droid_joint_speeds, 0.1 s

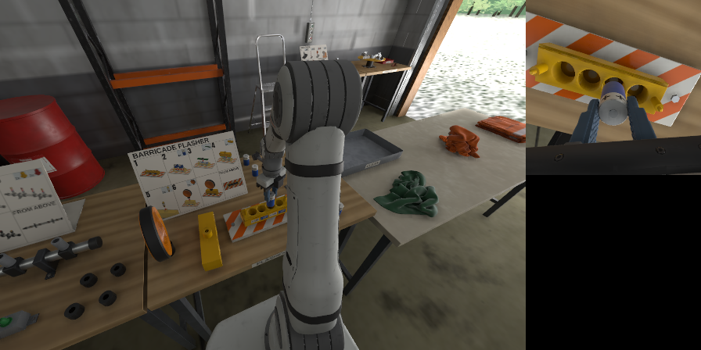R joints 15 18 120 0 43 -38, 479 -113 985, -1 0 -100, 40 -92 0, 32. Torso joints 519. Base. Camera 2 118 1559, 69 -29 -66, -38 -92 0

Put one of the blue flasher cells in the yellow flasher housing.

[0.00, 0.03, 0.04, 0.00, -0.06, 0.00, 1.00, 0.000, 0.000, 0.000, 0.00]
